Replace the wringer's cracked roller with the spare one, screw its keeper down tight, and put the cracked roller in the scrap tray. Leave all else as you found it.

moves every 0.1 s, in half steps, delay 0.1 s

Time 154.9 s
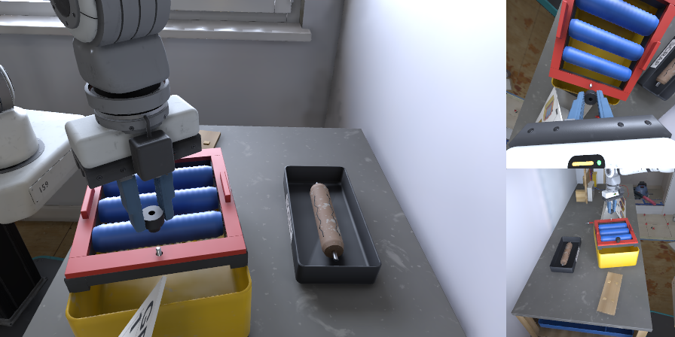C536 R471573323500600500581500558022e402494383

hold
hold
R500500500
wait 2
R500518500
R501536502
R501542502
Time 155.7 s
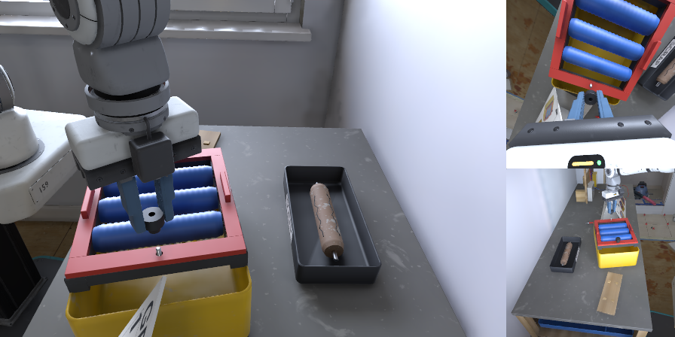C536 R471575323500600500581500558022e402494383

R500534500
R498524501
R498518501
R500510500
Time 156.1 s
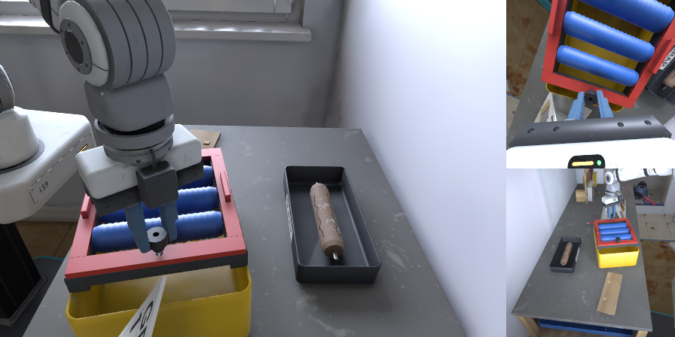C536 R471582323500600500581500558022e404495382

hold
hold
R500504500500548500500
R500504500500598500500
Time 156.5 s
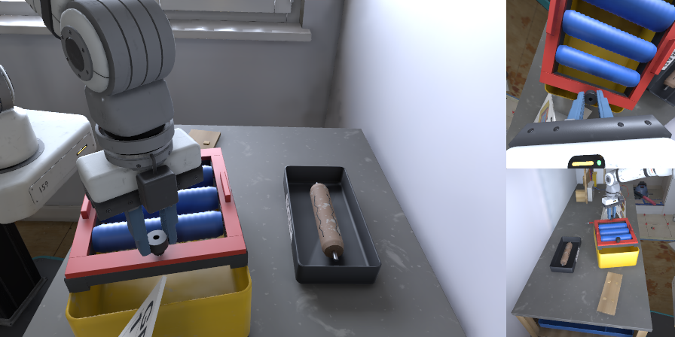C536 R471583323500600500581500558022e404495382

R500504500501622502500
R500504500501626502500
R500504500501626502500
R500504500501626502500
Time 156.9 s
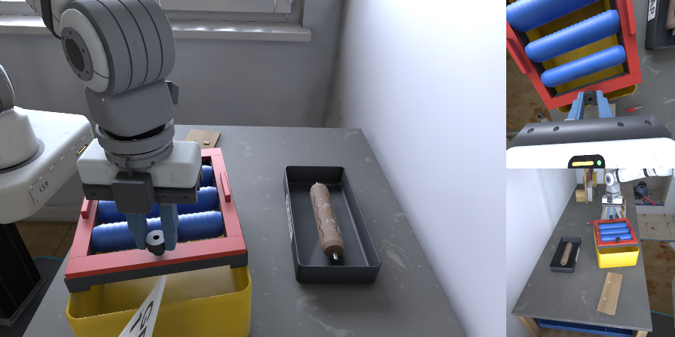C536 R471583323501600500599499484022e404495382

R500504500501626502500
R500504500501626502500
R500504500501624502500
R500504500501624502500
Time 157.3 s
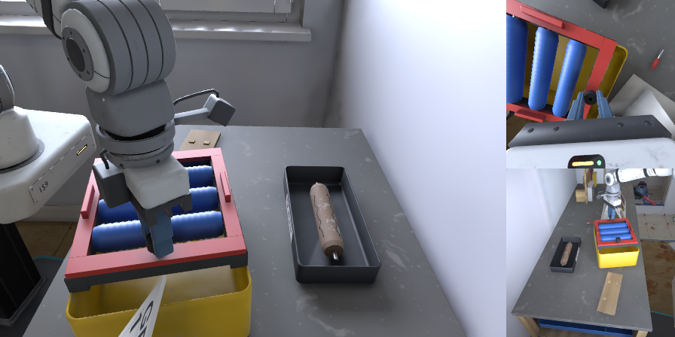C536 R471583323501600499549499413022e404495382

R500504500501626502500
R500504500501626502500
R500504500501626502500
R500504500501626502500
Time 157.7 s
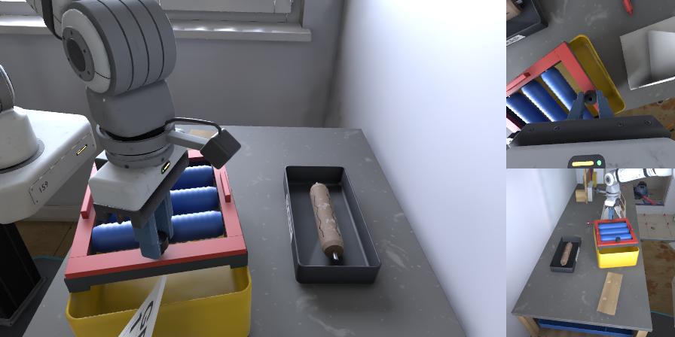C536 R471583323500600499463500407022e404495382

R500504500501626502500
R500504500501626502500
R498504501501624502500
R498504501501624502500
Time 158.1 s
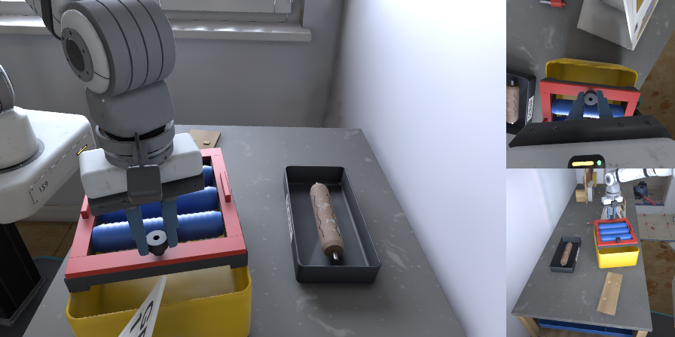C536 R471583323500600499404500472022e404495382

R498504501501626502500
R499504503501626502500
R501504502503626501500
R501504502503626501500
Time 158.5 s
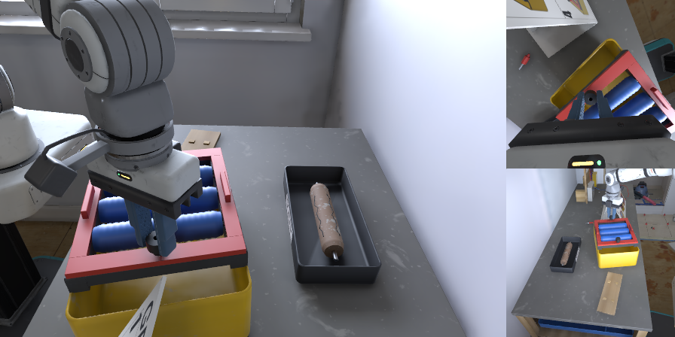C536 R471583323500600499418501557022e404495382

R501504502503626501500
R501504502503624501500
R501504502503624501500
R501504502501618502500
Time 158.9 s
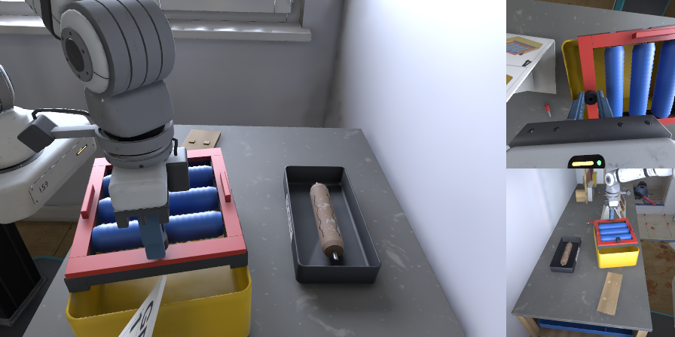C536 R471583323500600499493501600022e404495382

R501504502502576499500
R500504500502530499500
hold
hold
